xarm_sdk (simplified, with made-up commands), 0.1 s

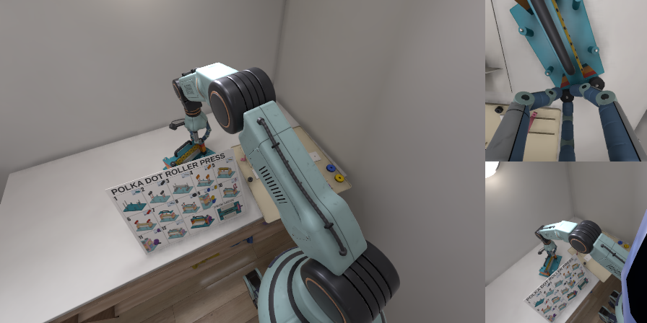R 624 100 117, -1 1 -100, 88 -47 -1, 16, tips 0 -15 145, 16 5 146, -11 10 146. Base. Head -26 54. Camera 37 178 732, 52 -25 -81, -44 -90 0
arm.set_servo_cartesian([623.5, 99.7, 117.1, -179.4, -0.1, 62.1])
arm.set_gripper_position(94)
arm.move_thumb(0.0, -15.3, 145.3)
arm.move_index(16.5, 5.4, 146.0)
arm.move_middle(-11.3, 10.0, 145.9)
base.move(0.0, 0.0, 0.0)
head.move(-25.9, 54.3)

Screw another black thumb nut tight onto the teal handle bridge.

arm.set_servo_cartesian([623.2, 100.8, 118.2, -179.7, -0.1, 42.2])
arm.set_gripper_position(4)
arm.move_thumb(0.0, -1.8, 138.9)
arm.move_index(-5.9, -0.6, 134.0)
arm.move_middle(4.3, -4.2, 134.9)
base.move(0.0, -0.1, 0.0)
